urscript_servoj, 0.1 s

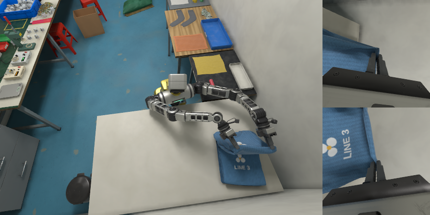R joints 122 -18 -91 38 -112 58 -24, 624 166 1051, 90 25 -36, 40 -14 91, 5. L joints 112 43 -76 58 -109 59 99, 690 358 1049, 91 0 -40, 40 -14 91, 6. Torso joints 130. Base. Camera 709 -298 1981, -47 11 -88, 31 95 -4
servoj([2.1378, -0.3126, -1.5863, 0.6575, -1.9572, 1.0111, -0.4178]) # right
rq_move(243) # right
servoj([1.9589, 0.7426, -1.3265, 1.0096, -1.9090, 1.0355, 1.7212]) # left
rq_move(240) # left
set_torso([0.130])
set_base([0.000, 0.000, 0.0000])

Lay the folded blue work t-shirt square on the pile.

servoj([2.1066, -0.3123, -1.5930, 0.6213, -1.9624, 0.9650, -0.4485]) # right
rq_move(245) # right
servoj([1.9435, 0.6956, -1.3328, 0.9478, -1.9274, 1.0029, 1.7253]) # left
rq_move(243) # left
set_base([0.000, 0.000, 0.0003])
